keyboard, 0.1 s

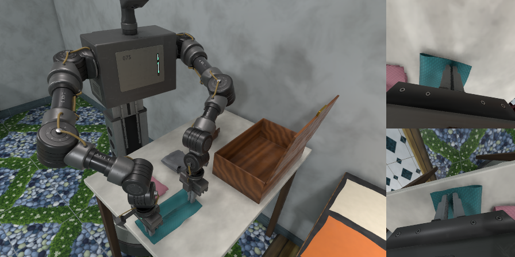R -123 804 517, 5 100 5, -72 0 69, 13. L 24 806 661, -5 100 -5, 72 0 -70, 3. Base. Camera 822, 2 57 82, 100 -4 0

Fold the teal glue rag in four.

L> d1 s2 z11
